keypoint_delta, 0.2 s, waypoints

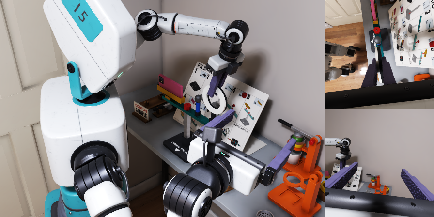R 190 434 611, 61 7 79, 78 11 -62, 128. L 173 638 1139, -20 95 24, 79 1 61, 13. Base. Camera 976, -1 53 85, 100 2 0

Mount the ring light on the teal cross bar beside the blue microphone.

R500500500 L500505500490500492510500508 B500500500
